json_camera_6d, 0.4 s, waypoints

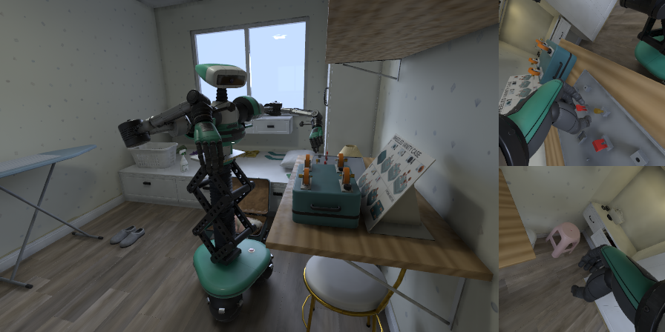R -104 -1 744, 5 95 30, 34 27 -90, 42, tips 15 18 125, 21 75 125, 4 76 125, -12 76 122, -28 78 109. L 404 -94 1436, 26 95 17, 51 -29 81, 14, tips 15 -26 124, 15 -67 125, 6 -44 75, -10 -40 66, -21 -39 59. Base. Camera 1336, -4 -95 -30
{"right": {"position": [-0.104, -0.001, 0.744], "rotation": [0.939, -0.150, 0.309, 0.340, 0.270, -0.901], "gripper": 0.042, "thumb": [0.015, 0.018, 0.125], "index": [0.021, 0.075, 0.125], "middle": [0.004, 0.076, 0.125], "ring": [-0.012, 0.076, 0.122], "little": [-0.028, 0.078, 0.109]}, "left": {"position": [0.404, -0.094, 1.436], "rotation": [-0.819, 0.127, 0.560, 0.510, -0.289, 0.810], "gripper": 0.014, "thumb": [0.015, -0.026, 0.124], "index": [0.015, -0.067, 0.125], "middle": [0.006, -0.044, 0.075], "ring": [-0.010, -0.040, 0.066], "little": [-0.021, -0.039, 0.059]}, "base": [0.000, 0.000, 0.000]}

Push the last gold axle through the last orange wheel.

{"right": {"position": [-0.104, -0.001, 0.744], "rotation": [0.939, -0.150, 0.309, 0.340, 0.269, -0.901], "gripper": 0.042, "thumb": [0.015, 0.019, 0.124], "index": [0.021, 0.075, 0.125], "middle": [0.004, 0.076, 0.125], "ring": [-0.012, 0.076, 0.122], "little": [-0.028, 0.078, 0.109]}, "left": {"position": [0.410, -0.044, 1.447], "rotation": [-0.824, 0.138, 0.549, 0.497, -0.287, 0.819], "gripper": 0.015, "thumb": [0.015, -0.027, 0.124], "index": [0.015, -0.066, 0.125], "middle": [0.007, -0.044, 0.074], "ring": [-0.010, -0.040, 0.066], "little": [-0.021, -0.039, 0.059]}, "base": [0.000, 0.000, 0.000]}
